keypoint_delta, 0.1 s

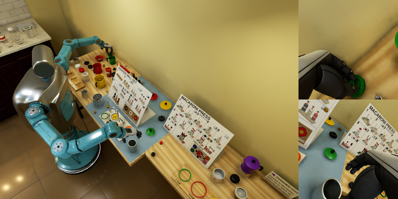R -117 1053 605, 0 100 0, 90 0 43, 76, tips 15 1 125, 23 92 126, 6 92 125. L -431 1174 1710, 0 100 0, -76 0 -64, 5, tips 16 -37 125, 24 -57 125, 6 -57 125. Base. Camera 1199, 0 75 67, 100 0 0

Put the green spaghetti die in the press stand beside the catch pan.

R500500500t500500500i500500500m500500500 L500500500504500504496500497t501492497i499504499m500505498 B500500500
